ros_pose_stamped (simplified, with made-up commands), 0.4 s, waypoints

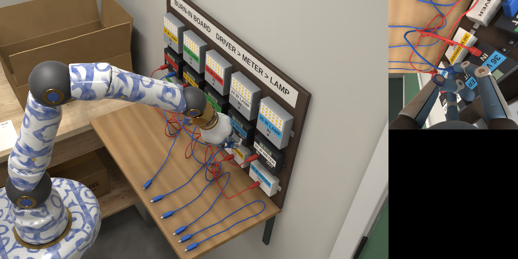R 598 -133 159, 53 0 -85, 85 0 53, 18, tips 0 28 100, 11 2 144, -11 2 144. Base. Camera 25 -831 1053, 40 61 -68, 85 -53 2
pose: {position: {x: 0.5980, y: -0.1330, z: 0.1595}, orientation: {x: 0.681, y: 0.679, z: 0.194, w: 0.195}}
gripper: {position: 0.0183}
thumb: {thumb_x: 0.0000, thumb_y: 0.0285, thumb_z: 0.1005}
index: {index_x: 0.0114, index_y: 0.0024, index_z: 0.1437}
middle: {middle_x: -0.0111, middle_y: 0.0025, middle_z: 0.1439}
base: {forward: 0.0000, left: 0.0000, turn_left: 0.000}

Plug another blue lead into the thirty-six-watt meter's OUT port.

pose: {position: {x: 0.6169, y: -0.1323, z: 0.1583}, orientation: {x: 0.672, y: 0.685, z: 0.166, w: 0.228}}
gripper: {position: 0.0034}
thumb: {thumb_x: 0.0000, thumb_y: 0.0284, thumb_z: 0.1006}
index: {index_x: -0.0031, index_y: 0.0005, index_z: 0.1365}
middle: {middle_x: 0.0031, middle_y: 0.0005, middle_z: 0.1365}
